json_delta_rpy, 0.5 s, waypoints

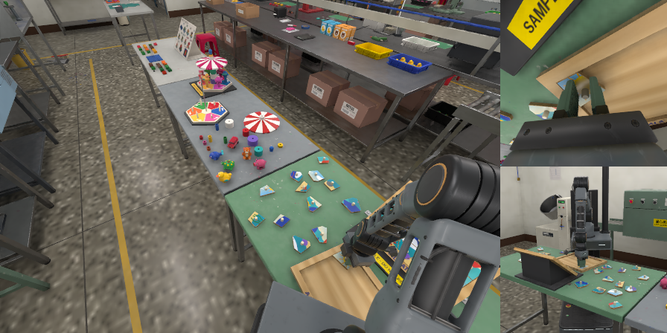R 379 -29 31, 0 0 -100, -90 -43 0, 22. Base. Camera 13 197 776, 63 26 -74, 38 -92 0

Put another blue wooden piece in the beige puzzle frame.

{"arm": {"position": {"x": 10.9, "y": 26.1, "z": 40.0}, "rotation": {"roll": 0.0, "pitch": -0.1, "yaw": 0.5}, "grip": 0.36}}
